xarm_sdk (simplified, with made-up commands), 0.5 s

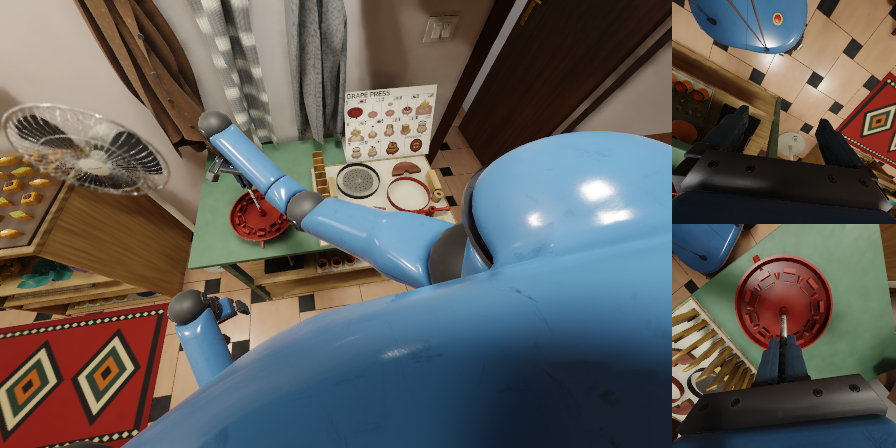R 659 2 233, 1 -1 -100, 63 78 0, 11. L 320 220 73, 0 0 -100, 0 100 0, 94. Base. Head -28 61. Camera 89 -31 826, 43 -23 -87, -47 -88 0
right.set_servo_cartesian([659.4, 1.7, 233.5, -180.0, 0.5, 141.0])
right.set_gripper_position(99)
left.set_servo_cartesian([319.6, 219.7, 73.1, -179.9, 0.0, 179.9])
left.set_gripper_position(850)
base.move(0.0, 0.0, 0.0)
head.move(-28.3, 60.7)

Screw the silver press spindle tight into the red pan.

right.set_servo_cartesian([658.6, 2.1, 232.9, -180.0, 0.5, 77.7])
right.set_gripper_position(1)
left.set_servo_cartesian([319.2, 219.6, 73.2, -180.0, 0.1, 179.9])
